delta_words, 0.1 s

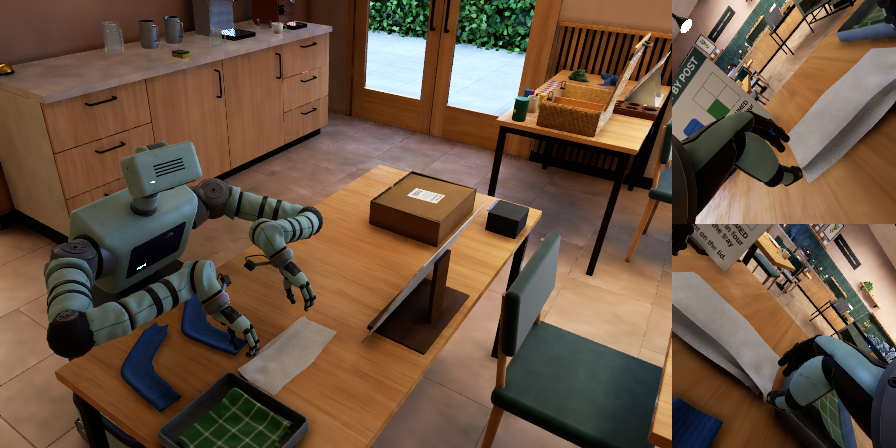R -197 901 960, 9 99 -6, 82 -11 -56, 33, tips 8 18 104, 18 67 105, 4 60 105. L -77 902 1133, 8 99 -6, -83 10 55, 33, tips 10 -18 104, 18 -67 105, 4 -60 105. Base. Camera 968, 1 50 87, 100 -2 0

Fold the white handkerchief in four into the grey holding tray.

R right 1 away 1 ccw 3 open 13t504490500i500503500m500511500 L right 5 near 4 cw 3 open 13t503510500i500497500m500489500 B500500500
